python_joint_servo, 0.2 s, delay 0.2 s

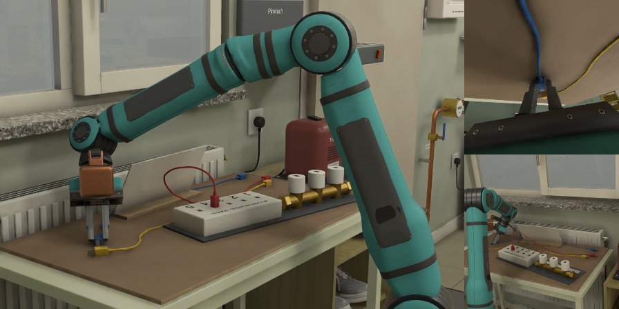R joints -15 16 102 31 81 -128, 667 282 28, -39 43 -82, -74 -68 0, 18. Base. Camera -311 1401 512, 49 -84 -21, -86 -51 1
arm.servo_j([-0.264, 0.287, 1.782, 0.545, 1.409, -2.235])
arm.gripper.move(0.018)
base.move(0.000, 0.000, 0.000)

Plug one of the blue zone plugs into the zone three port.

arm.servo_j([-0.220, 0.333, 1.775, 0.690, 1.532, -2.306])
arm.gripper.move(0.000)
